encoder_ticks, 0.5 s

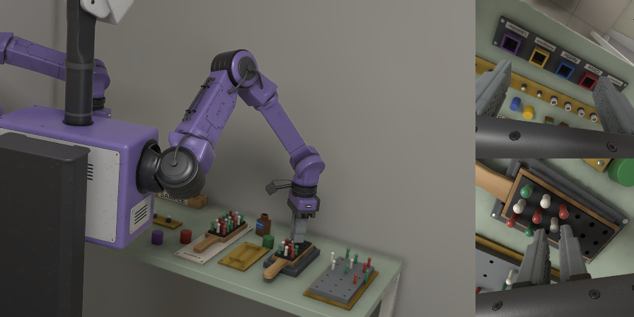R joints 141 5 -35 108 41 -46 17, 420 -465 79, 0 0 -100, 86 52 0, 16. L joints 144 44 61 130 99 92 -127, 338 121 232, 0 0 -100, -13 99 0, 94. Torso joints 768. Base. Camera -1308 -760 847, 92 26 -31, 30 -95 10
3648,2101,1655,3282,2511,1527,2246,16,3683,2548,2744,3531,3170,3097,599,94,768,0,0,2048

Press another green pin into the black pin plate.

3625,2261,1552,3137,2469,1459,2173,19,3683,2550,2743,3533,3169,3097,598,94,768,0,0,2048
